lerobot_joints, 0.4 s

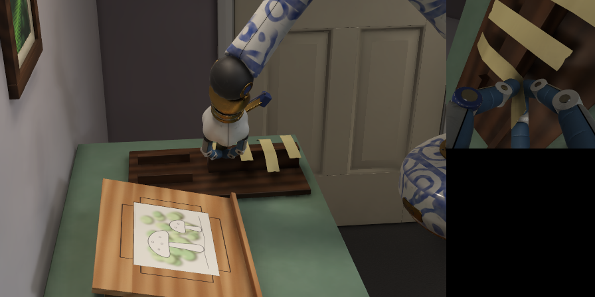R joints 22 41 12 103 -58 53 -48, 487 -246 877, -11 -57 -82, 17 80 -58, 0, tips 0 -9 147, 5 3 147, -7 4 146. Torso joints 526. Camera 864 929 1472, -28 -86 -43, -95 31 -1
{"j1.pos": 22.2, "j2.pos": 40.6, "j3.pos": 12.1, "j4.pos": 103.3, "j5.pos": -58.2, "j6.pos": 53.3, "j7.pos": -47.9, "grip.pos": 0, "thumb_x.pos": 0.0, "thumb_y.pos": -9.3, "thumb_z.pos": 146.6, "index_x.pos": 5.5, "index_y.pos": 3.5, "index_z.pos": 147.4, "middle_x.pos": -6.7, "middle_y.pos": 3.6, "middle_z.pos": 146.0, "t1.pos": 525.6}

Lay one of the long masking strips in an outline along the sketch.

{"j1.pos": 24.5, "j2.pos": 36.3, "j3.pos": 12.9, "j4.pos": 103.0, "j5.pos": -55.6, "j6.pos": 55.2, "j7.pos": -53.4, "grip.pos": 0, "thumb_x.pos": 0.0, "thumb_y.pos": -3.1, "thumb_z.pos": 143.3, "index_x.pos": -3.3, "index_y.pos": -1.4, "index_z.pos": 142.3, "middle_x.pos": -0.3, "middle_y.pos": -0.2, "middle_z.pos": 142.3, "t1.pos": 525.6}
